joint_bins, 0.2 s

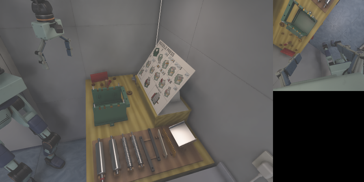R joints -32 6 -4 102 0 73 28, 393 197 366, 0 0 -100, 0 -100 0, 138. Torso joints 389. Base. Camera 951 -263 700, -26 74 -62, 93 36 4

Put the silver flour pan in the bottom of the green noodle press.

128 128 128 128 128 128 128 255 128 130 128 131
